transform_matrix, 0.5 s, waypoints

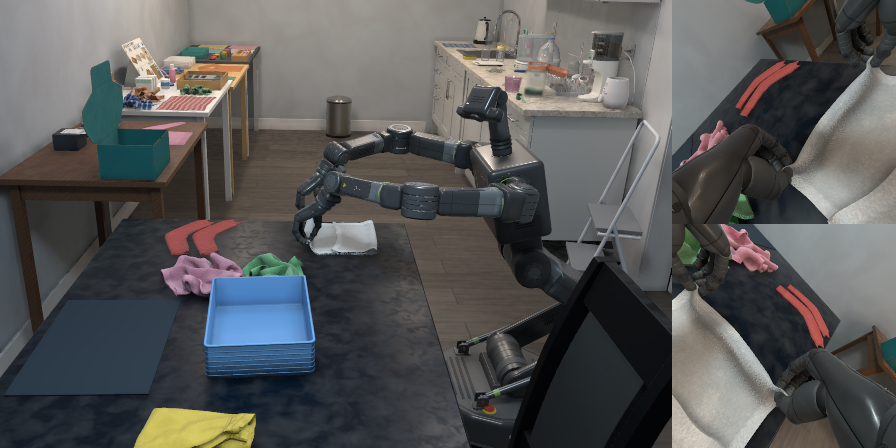R 687 -151 811, -3 -1 -100, 95 31 -3, 0, tips 17 43 122, 21 59 125, 4 57 124, -12 54 122, -27 56 109. L 685 79 811, -3 0 -100, -95 31 3, 0, tips 16 -44 121, 21 -59 124, 4 -58 123, -12 -57 122, -27 -58 110. Base. Camera 651 2011 1632, -2 -93 -37, -100 2 2
right matrix: -0.311 0.950 -0.028 0.687 0.951 0.311 -0.007 -0.151 0.002 -0.029 -1.000 0.811; gripper: 0.000; thumb: 0.017 0.043 0.122; index: 0.021 0.059 0.125; middle: 0.004 0.057 0.124; ring: -0.012 0.054 0.122; little: -0.027 0.056 0.109
left matrix: -0.311 -0.950 -0.032 0.685 -0.950 0.311 0.002 0.079 0.008 0.031 -0.999 0.811; gripper: 0.000; thumb: 0.016 -0.044 0.121; index: 0.021 -0.059 0.124; middle: 0.004 -0.058 0.123; ring: -0.012 -0.057 0.122; little: -0.027 -0.058 0.110
base: 0.000 0.000 0.000

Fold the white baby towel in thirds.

right matrix: -0.394 0.901 0.183 0.614 0.916 0.402 -0.007 -0.153 -0.080 0.165 -0.983 0.851; thumb: 0.018 0.057 0.116; index: 0.020 0.046 0.121; middle: 0.005 0.053 0.123; ring: -0.012 0.053 0.122; little: -0.027 0.055 0.109
left matrix: -0.390 -0.902 0.185 0.613 -0.918 0.397 0.005 0.077 -0.078 -0.168 -0.983 0.851; thumb: 0.017 -0.056 0.116; index: 0.021 -0.049 0.121; middle: 0.005 -0.054 0.123; ring: -0.012 -0.054 0.122; little: -0.027 -0.056 0.110
